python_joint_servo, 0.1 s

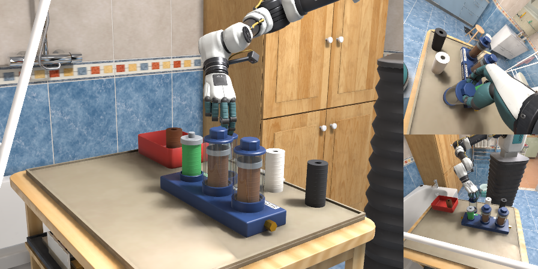R joints -13 71 102 90 -49 -36, 394 -449 953, 0 0 -100, 79 61 0, 32, tips 15 22 124, 24 69 125, 6 69 125, -10 40 66, -22 39 59. Torso joints 447. Base. Camera 1429 112 1244, -83 -50 -25, -52 85 0
arm.servo_j([-0.221, 1.242, 1.775, 1.571, -0.862, -0.627])
arm.gripper.move(0.032)
arm.move_thumb(0.015, 0.022, 0.124)
arm.move_index(0.024, 0.069, 0.125)
arm.move_middle(0.006, 0.069, 0.125)
arm.move_ring(-0.010, 0.040, 0.066)
arm.move_little(-0.022, 0.039, 0.059)
torso.move(0.447)
base.move(0.000, 0.000, 0.000)

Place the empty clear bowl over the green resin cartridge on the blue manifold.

arm.servo_j([-0.217, 1.238, 1.774, 1.568, -0.866, -0.627])
arm.gripper.move(0.015)
arm.move_thumb(0.018, 0.052, 0.115)
arm.move_index(0.022, 0.056, 0.122)
arm.move_middle(0.006, 0.054, 0.120)
arm.move_ring(-0.010, 0.040, 0.063)
arm.move_little(-0.021, 0.039, 0.057)
